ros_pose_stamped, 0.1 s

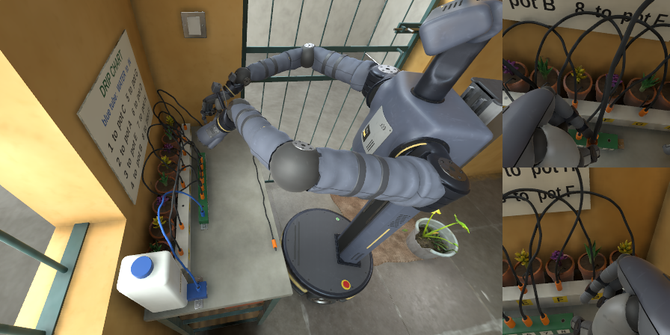R 688 -141 171, 4 63 -77, 100 -5 1, 8, tips 15 30 124, 15 63 125, 6 44 74, -10 41 66, -22 39 60. L 662 -23 195, 21 -60 -77, -75 -61 27, 1, tips 15 -35 124, 16 -58 126, 7 -45 63, -11 -43 55, -22 -42 51. Base. Camera 445 585 751, 5 -66 -75, -99 -14 6
right_pose: {position: {x: 0.6876, y: -0.1405, z: 0.1708}, orientation: {x: -0.683, y: -0.648, z: -0.247, w: 0.230}}
right_gripper: {position: 0.0083}
right_thumb: {thumb_x: 0.0150, thumb_y: 0.0304, thumb_z: 0.1241}
right_index: {index_x: 0.0154, index_y: 0.0634, index_z: 0.1252}
right_middle: {middle_x: 0.0062, middle_y: 0.0440, middle_z: 0.0740}
right_ring: {ring_x: -0.0101, ring_y: 0.0407, ring_z: 0.0661}
right_little: {little_x: -0.0216, little_y: 0.0393, little_z: 0.0596}
left_pose: {position: {x: 0.6616, y: -0.0231, z: 0.1951}, orientation: {x: 0.868, y: -0.366, z: 0.224, w: 0.251}}
left_gripper: {position: 0.0012}
left_thumb: {thumb_x: 0.0147, thumb_y: -0.0354, thumb_z: 0.1245}
left_index: {index_x: 0.0156, index_y: -0.0584, index_z: 0.1257}
left_middle: {middle_x: 0.0068, middle_y: -0.0448, middle_z: 0.0627}
left_ring: {ring_x: -0.0105, ring_y: -0.0432, ring_z: 0.0555}
left_little: {little_x: -0.0218, little_y: -0.0416, little_z: 0.0508}
base: {forward: 0.0000, left: 0.0000, turn_left: 0.000}

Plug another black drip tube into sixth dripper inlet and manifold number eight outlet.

right_pose: {position: {x: 0.6525, y: -0.1672, z: 0.1620}, orientation: {x: -0.658, y: -0.673, z: -0.237, w: 0.242}}
right_gripper: {position: 0.0084}
right_thumb: {thumb_x: 0.0149, thumb_y: 0.0305, thumb_z: 0.1240}
right_index: {index_x: 0.0153, index_y: 0.0637, index_z: 0.1257}
right_middle: {middle_x: 0.0062, middle_y: 0.0442, middle_z: 0.0737}
right_ring: {ring_x: -0.0101, ring_y: 0.0408, ring_z: 0.0658}
right_little: {little_x: -0.0208, little_y: 0.0395, little_z: 0.0589}
left_pose: {position: {x: 0.6796, y: -0.0626, z: 0.1785}, orientation: {x: 0.897, y: -0.315, z: 0.232, w: 0.209}}
left_gripper: {position: 0.0000}
left_thumb: {thumb_x: 0.0167, thumb_y: -0.0529, thumb_z: 0.1185}
left_index: {index_x: 0.0187, index_y: -0.0400, index_z: 0.1187}
left_middle: {middle_x: 0.0068, middle_y: -0.0449, middle_z: 0.0629}
left_ring: {ring_x: -0.0108, ring_y: -0.0436, ring_z: 0.0552}
left_little: {little_x: -0.0213, little_y: -0.0415, little_z: 0.0508}
base: {forward: 0.0001, left: 0.0000, turn_left: 0.000}
